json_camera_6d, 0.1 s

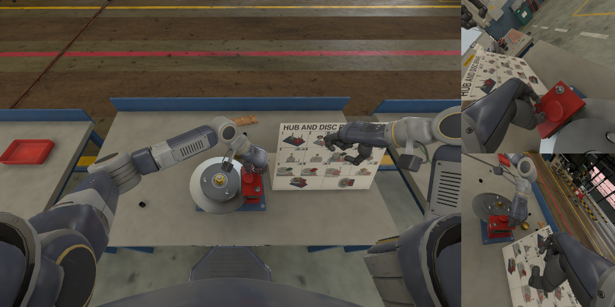R 309 5 523, 0 54 84, -71 -59 38, 16, tips 17 25 107, 17 69 108, 6 43 74, -10 40 66, -21 39 60. L 90 69 685, 1 54 84, -99 -14 9, 10, tips 15 -29 124, 15 -65 126, 7 -43 74, -10 -40 66, -21 -39 60. Base. Head 0 57. Camera 756, 0 -54 -84
{"right": {"position": [0.309, 0.005, 0.523], "rotation": [-0.701, 0.604, -0.380, -0.713, -0.590, 0.378], "gripper": 0.016, "thumb": [0.017, 0.025, 0.107], "index": [0.017, 0.069, 0.108], "middle": [0.006, 0.043, 0.074], "ring": [-0.010, 0.040, 0.066], "little": [-0.021, 0.039, 0.060]}, "left": {"position": [0.090, 0.069, 0.685], "rotation": [-0.166, 0.832, -0.529, -0.986, -0.137, 0.094], "gripper": 0.010, "thumb": [0.015, -0.029, 0.124], "index": [0.015, -0.065, 0.126], "middle": [0.007, -0.043, 0.074], "ring": [-0.010, -0.040, 0.066], "little": [-0.021, -0.039, 0.060]}, "base": [0.000, 0.000, 0.000], "head": [0.002, 0.999]}

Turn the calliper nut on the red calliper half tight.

{"right": {"position": [0.309, 0.005, 0.523], "rotation": [-0.701, 0.603, -0.381, -0.713, -0.590, 0.378], "gripper": 0.016, "thumb": [0.017, 0.024, 0.107], "index": [0.017, 0.069, 0.108], "middle": [0.006, 0.044, 0.073], "ring": [-0.010, 0.040, 0.066], "little": [-0.022, 0.039, 0.059]}, "left": {"position": [0.104, 0.056, 0.694], "rotation": [-0.167, 0.831, -0.531, -0.986, -0.139, 0.093], "gripper": 0.008, "thumb": [0.015, -0.030, 0.125], "index": [0.015, -0.064, 0.125], "middle": [0.006, -0.043, 0.074], "ring": [-0.010, -0.040, 0.066], "little": [-0.022, -0.039, 0.059]}, "base": [0.000, 0.000, 0.000], "head": [0.001, 0.999]}
